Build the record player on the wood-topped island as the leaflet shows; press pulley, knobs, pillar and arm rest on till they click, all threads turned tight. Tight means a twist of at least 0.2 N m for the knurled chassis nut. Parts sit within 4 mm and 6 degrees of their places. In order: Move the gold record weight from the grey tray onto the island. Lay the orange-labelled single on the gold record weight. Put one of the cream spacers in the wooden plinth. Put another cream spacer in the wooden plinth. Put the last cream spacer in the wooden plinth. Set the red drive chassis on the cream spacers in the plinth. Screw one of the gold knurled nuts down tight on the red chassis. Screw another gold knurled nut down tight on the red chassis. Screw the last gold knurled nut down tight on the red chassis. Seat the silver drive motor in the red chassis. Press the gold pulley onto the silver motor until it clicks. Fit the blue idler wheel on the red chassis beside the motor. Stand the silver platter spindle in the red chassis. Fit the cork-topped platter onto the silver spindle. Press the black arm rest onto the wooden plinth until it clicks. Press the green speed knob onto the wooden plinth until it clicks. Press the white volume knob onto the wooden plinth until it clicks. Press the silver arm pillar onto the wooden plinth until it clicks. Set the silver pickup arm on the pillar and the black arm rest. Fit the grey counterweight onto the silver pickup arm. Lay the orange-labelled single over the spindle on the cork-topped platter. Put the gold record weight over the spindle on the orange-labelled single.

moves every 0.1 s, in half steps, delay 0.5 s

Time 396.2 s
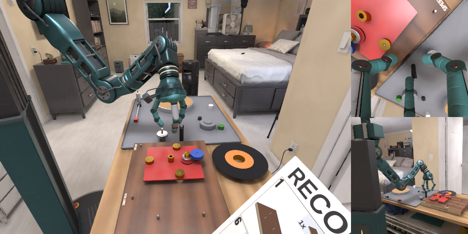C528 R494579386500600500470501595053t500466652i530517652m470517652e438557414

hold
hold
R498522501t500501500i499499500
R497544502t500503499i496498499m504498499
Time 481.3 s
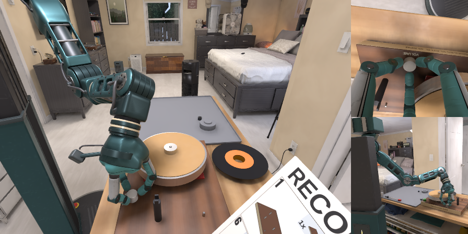C528 R473589324500600500533500594028t500478652i519511652m481511652e432541386

Rt500504501i496498500m503498501
R500500500500502500500
Rt500504500i496498500m504498500
R500500500500500500500t500505500i496497500m505497500
R500500500500498500500t500505500i496498500m505497500
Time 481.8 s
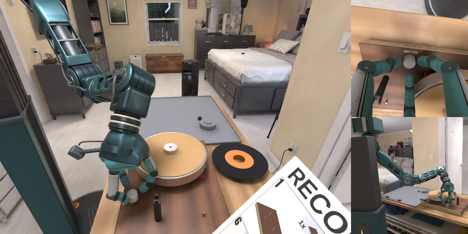C528 R473587324500600500533500594036t500474652i523513652m478513652e432541386

Rt500505500i496497500m505497500
R500502500t500505500i496497500m505497500
R500506500t500505500i496497500m505497500
R500510500t500505500i495497500m505497500
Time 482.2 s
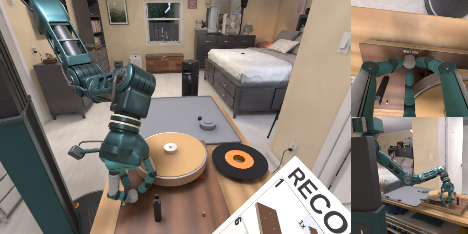C528 R473587324500600500534500594028t500478653i519511652m481511653e432541386

R500512500t500505500i495497500m505497500
R498514501t500505500i499500500m506497500
R498520501t500503500m506496499
R498526501t500500499m508496498
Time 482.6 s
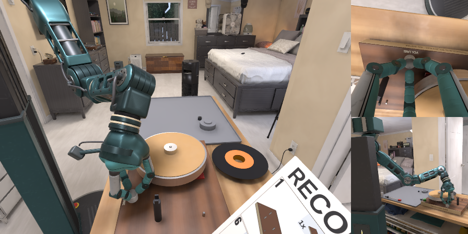C528 R473587324500600500533500594015t500485653i514508653m486508653e432541386

R498530501t500506497i492495496m508495495
R502502496500500500500t500510495i487492493m513492492
Rt500514493i482490490m517490489
hold
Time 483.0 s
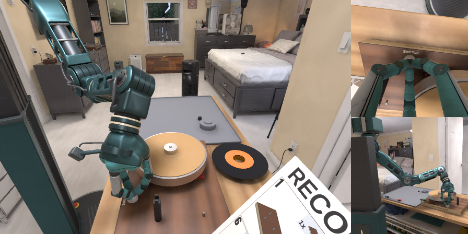C528 R473588324501600499533500594010t500489654i513507654m489506654e432541386

Rt500513493
hold
hold
R502500496
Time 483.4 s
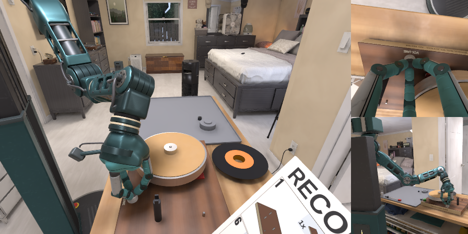C528 R473588324501600499533500594009t500488653i513508653m490506654e432541386

hold
R502498496
hold
hold
R503472498t500511494i485491491m514492491
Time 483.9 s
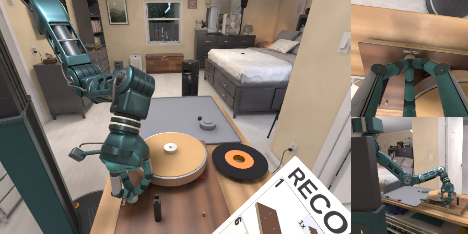C528 R473588324501600500533500594009t500489653i513508653m490506654e432541386

R502444499t500500497i495497495m503498495
R501430509500498500500t500485501i511506501m488507500
R501442526501496502500t500481502i516509503m483510502
R502460554501490502500i514508503
R506480580501484502500
R508494605501480502500m497502500
